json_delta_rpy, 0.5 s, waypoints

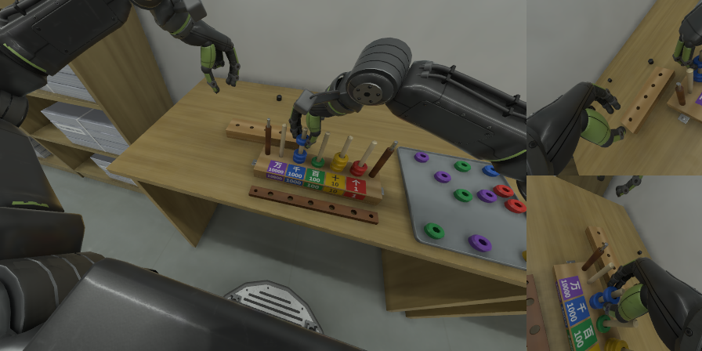R 473 34 916, 3 1 -100, 73 68 3, 28, tips 14 24 124, 23 65 125, 6 68 125, -10 43 56, -22 42 51. L 516 253 1001, 2 -2 -100, -91 42 -3, 32, tips 15 -23 124, 24 -70 125, 6 -71 126, -10 -40 66, -21 -40 59. Base. Camera 95 23 1224, 60 18 -78, 29 -96 0

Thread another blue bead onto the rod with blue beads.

{"right": {"position": {"x": -0.8, "y": 0.3, "z": -35.3}, "rotation": {"roll": 0.1, "pitch": 0.0, "yaw": 0.0}, "grip": 0.32, "thumb": {"thumb_x": 0.0, "thumb_y": -2.3, "thumb_z": 0.1}, "index": {"index_x": 0.3, "index_y": 2.1, "index_z": -0.1}, "middle": {"middle_x": 0.0, "middle_y": 2.2, "middle_z": 0.1}, "ring": {"ring_x": -0.1, "ring_y": 0.1, "ring_z": -0.2}, "little": {"little_x": 0.7, "little_y": -0.8, "little_z": 0.6}}, "left": {"thumb": {"thumb_x": 0.3, "thumb_y": 0.4, "thumb_z": 0.2}, "index": {"index_x": 0.0, "index_y": -0.5, "index_z": 0.2}, "middle": {"middle_x": 0.0, "middle_y": -0.2, "middle_z": 0.1}, "little": {"little_x": 0.2, "little_y": 0.0, "little_z": 0.1}}}
